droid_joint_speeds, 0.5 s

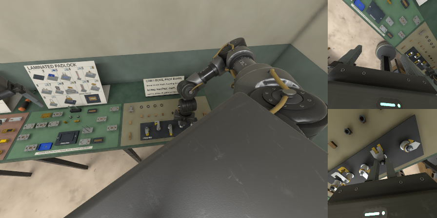R joints 69 52 -117 125 -59 -34 23, 306 -325 54, 0 0 -100, -73 -68 0, 19. L joints 124 25 -121 96 -72 29 158, 550 228 406, 0 0 -100, 0 -100 0, 110. Torso joints 916. Head -36 58. Camera 107 -40 745, 43 -31 -85, -58 -81 0

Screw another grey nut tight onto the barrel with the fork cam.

[0.06, -0.02, -0.10, 0.00, 0.07, 0.01, -2.21, 0.82, 0.00, 0.00, 0.00, 0.00, 0.00, 0.00, 0.00, 0.00, 0.001, 0.00, 0.00]
